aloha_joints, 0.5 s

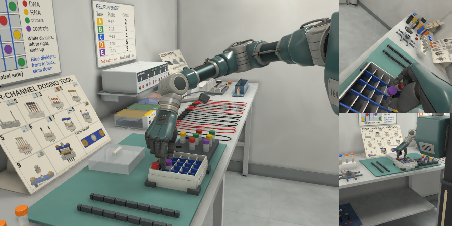R joints 69 63 -85 106 98 -49 -38, 480 -155 73, -1 -2 -100, 30 95 -2, 21, tips 15 21 124, 15 70 125, 7 43 68, -10 42 60, -21 40 54. Torso joints 695. Camera 420 603 439, 6 -96 -28, -100 -6 -2
[1.201, 1.091, -1.482, 1.847, 1.716, -0.858, -0.669, 0.21, 0.015, 0.021, 0.124, 0.015, 0.070, 0.125, 0.007, 0.043, 0.068, -0.010, 0.042, 0.060, -0.021, 0.040, 0.054, 0.695]

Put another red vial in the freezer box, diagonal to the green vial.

[1.224, 1.231, -1.416, 1.912, 1.816, -0.937, -0.746, 0.27, 0.015, 0.018, 0.124, 0.015, 0.075, 0.125, 0.007, 0.043, 0.074, -0.010, 0.041, 0.065, -0.021, 0.039, 0.058, 0.695]
